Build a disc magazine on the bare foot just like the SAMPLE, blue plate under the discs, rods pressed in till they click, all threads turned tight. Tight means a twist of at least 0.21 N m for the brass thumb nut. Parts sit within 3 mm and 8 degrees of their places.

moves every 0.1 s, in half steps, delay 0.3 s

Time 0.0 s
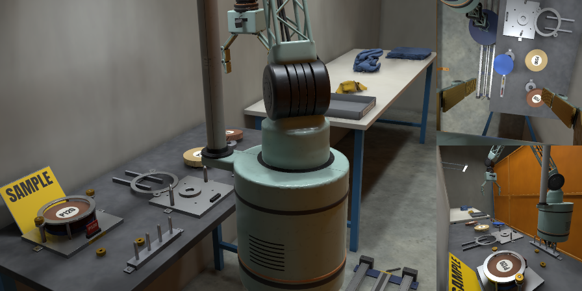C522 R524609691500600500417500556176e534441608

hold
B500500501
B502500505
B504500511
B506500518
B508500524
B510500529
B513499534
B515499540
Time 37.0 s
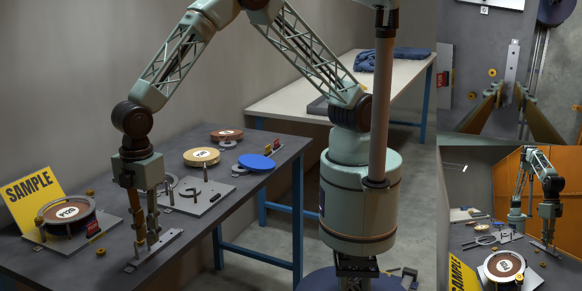C522 R440681533500600500584500445031e518524585

hold
R500488500
R500468500
R501438506
R502412517
R507406541
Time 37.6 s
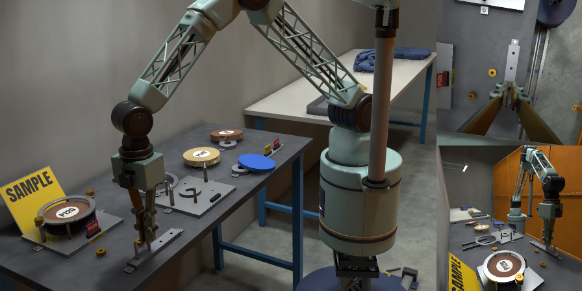C522 R440681533500600500584500445009e518524585

R512418566
R515440589
R518456604
R520470611
R520480613503500497500
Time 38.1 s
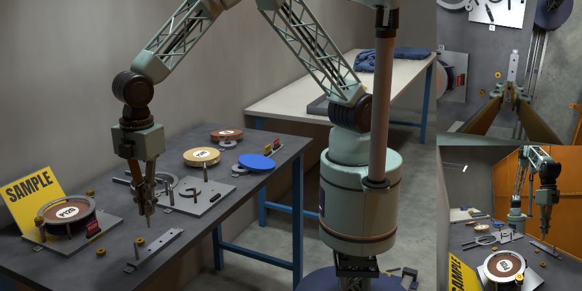C522 R441661541499600499584501445009e526512594

R519486615
R519490615
R521496615
R521498615
R519500617
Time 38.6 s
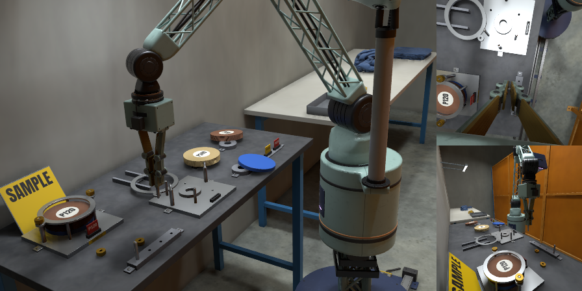C522 R446653568499600498584500445009e534501612

R519502615
R519506615
R519510615
R521516615
R520522613
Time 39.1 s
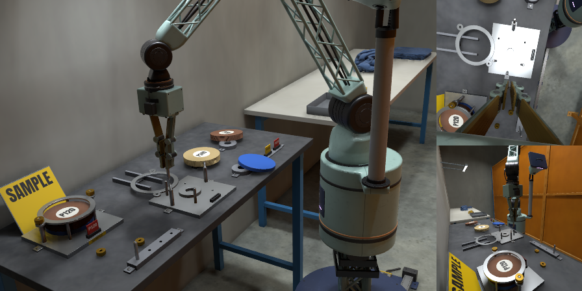C522 R451652598499600498584499445009e540495627

R518532611
R518548604
R514564583
R510572557
R505568532
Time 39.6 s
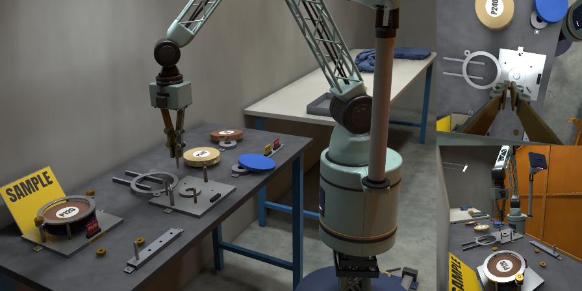C522 R456657626500600498584499445009e542492640

R503554513
R502532502
R500514500
hold
hold
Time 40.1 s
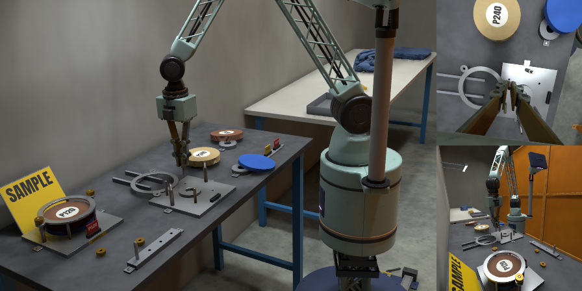C522 R458672640501600499584499445009e533497645

hold
R500510500
R502522500
R500526500
R502522500
R502518500
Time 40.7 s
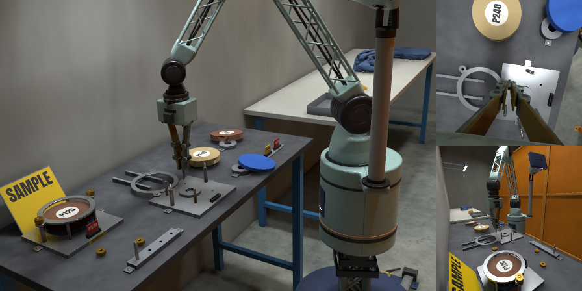C522 R459675640500600500584500445009e531498645

R500516500
R500508500
hold
hold
R500500500500500500510
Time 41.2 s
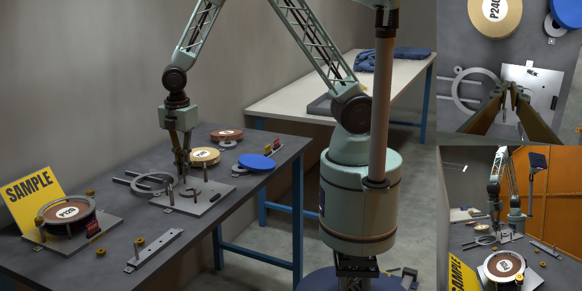C522 R459680640500600500584500445009e528500644

hold
hold
hold
R500496500
R500484500
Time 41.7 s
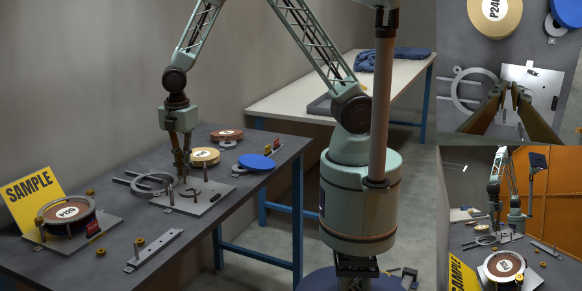C522 R459681640500600500584500445018e527500644

R500470500
R500464500
R500470500
R500484500
R500494500
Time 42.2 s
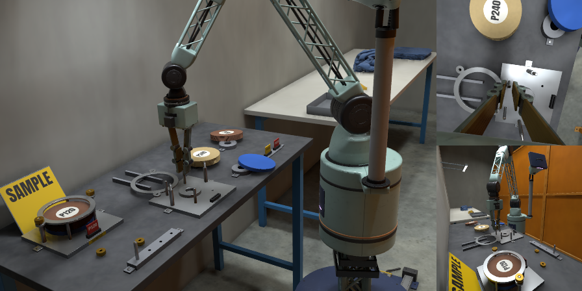C522 R459677640500600500584500445019e530499645

hold
hold
R500500500500500500481
hold
hold
hold
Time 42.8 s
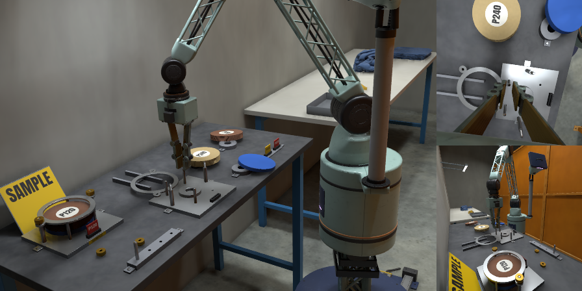C522 R459673640500600500584500445019e533497645

hold
hold
R500502500
R500508500
R498518500
R498524500
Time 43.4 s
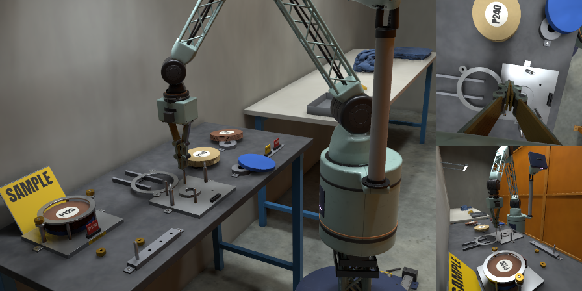C522 R459673640500600500584500445000e533497645

R500524500
R500524500
R500520500
R500508500
R500494500
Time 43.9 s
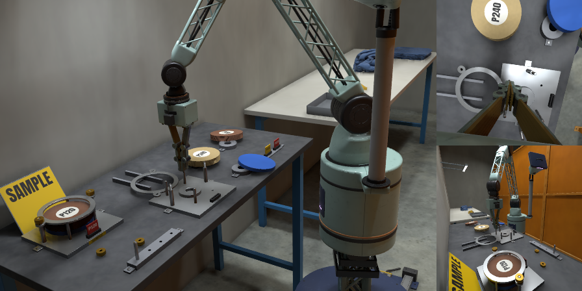C522 R459676640500600500584500445000e531498645

R500492500
R500492500
hold
hold
R499480494500500500532
R496460481
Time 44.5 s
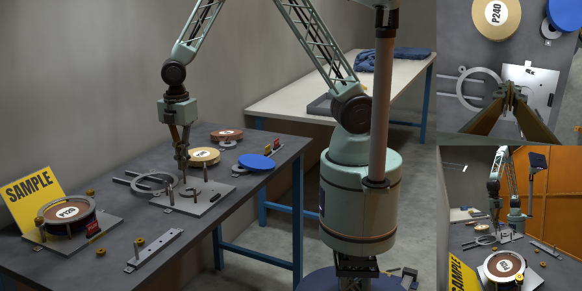C522 R459675640500600500584500445000e532497645

R489454446
R480466414
R477482390
R476492386
R475502384
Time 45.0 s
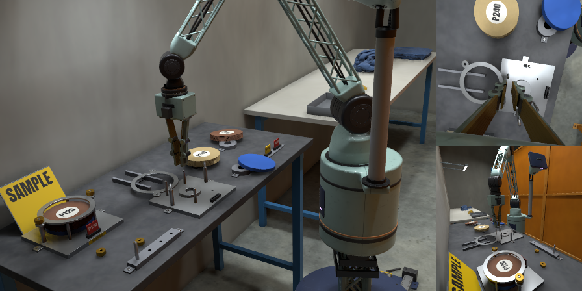C522 R457667633500600500584500445022e536495643

R475504384
R475502384
R475502384
R475502384
R475502382
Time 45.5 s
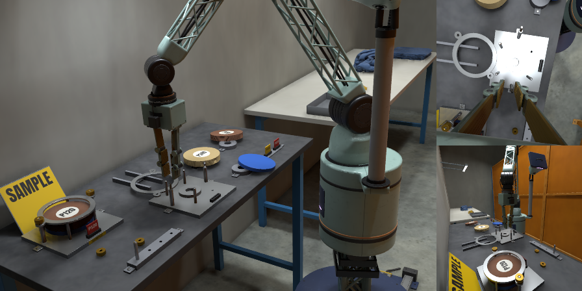C522 R451666604500600501584501445032e533499628

R475504384
R475504384
R475502384
R475502384
R475504384
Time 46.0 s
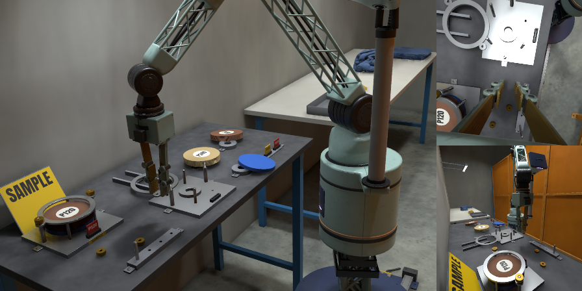C522 R444666574501600502584500445032e527505612

R475504384
R475502384
R474504386
R478508397
R480514414
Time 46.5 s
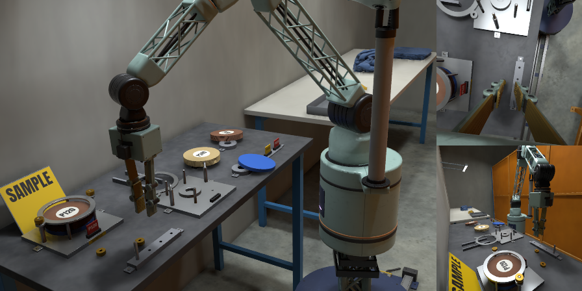C522 R438666544501600501584500445032e522515596

R488522444
R494528474
R499520496
R500508500
hold
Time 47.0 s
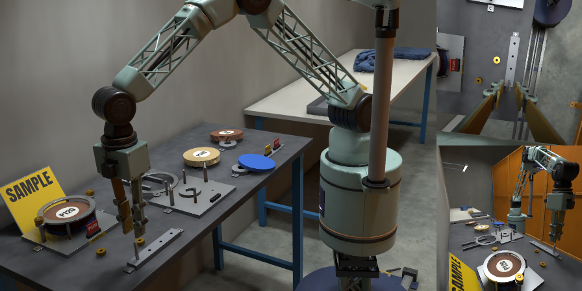C522 R433669523501600502584500445032e517526582

hold
R498512500
R500526500
R500540500
R500542500
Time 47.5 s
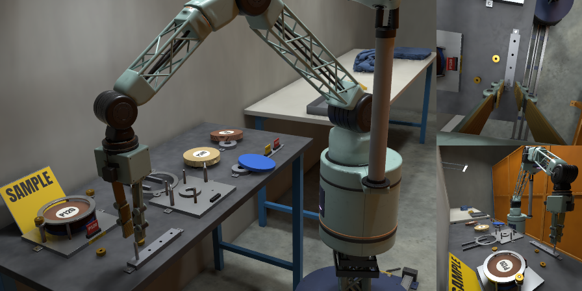C522 R433671523500600500584500445032e517527582

R500536500
R500526500
R502512500
R500504500
hold
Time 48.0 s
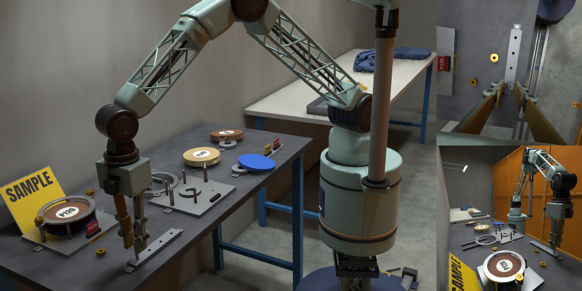C522 R433680523501600500584500445032e514531580

hold
hold
R500500500500500500468
hold
hold
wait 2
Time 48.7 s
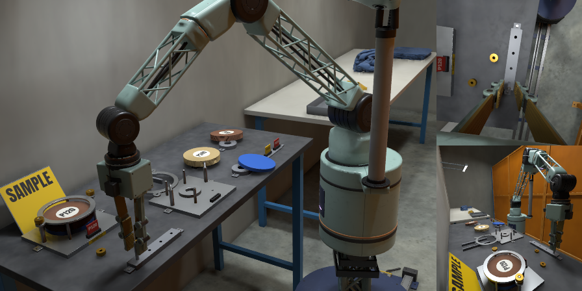C522 R433681523500600500584500445032e514531579

hold
R500496500
R500478500
R502454502
R507426514
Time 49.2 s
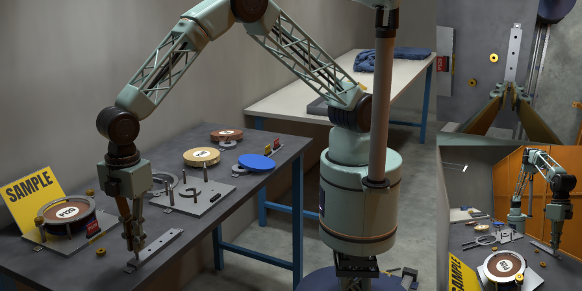C522 R433681523500600500584500445009e514531579

R514412530
R529420556
R542440579
R550464597
R551474602
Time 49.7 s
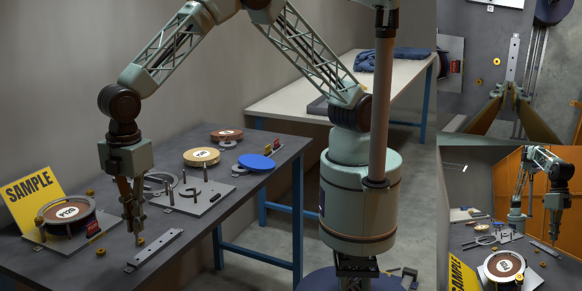C522 R435665527499600499584500445009e519523584

R553486604
R553492604
R553496604
R553498604
R553500604
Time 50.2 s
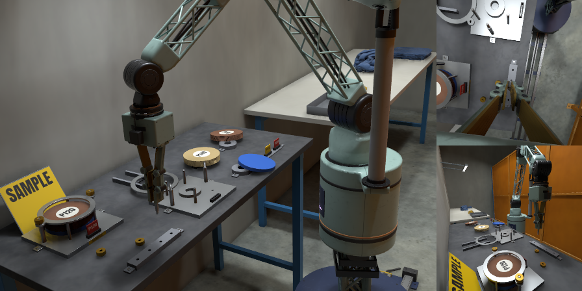C522 R448658551499600498584500445009e531507600

R553500604
R553498604
R553498604
R552500606
R552504606
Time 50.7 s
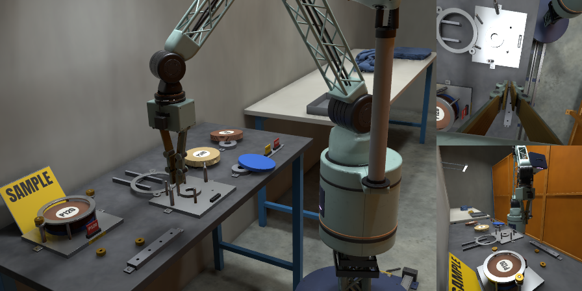C522 R461657578499600498584500445009e542496615

R553508604
R553514602
R552526600
R547538594
R535554571
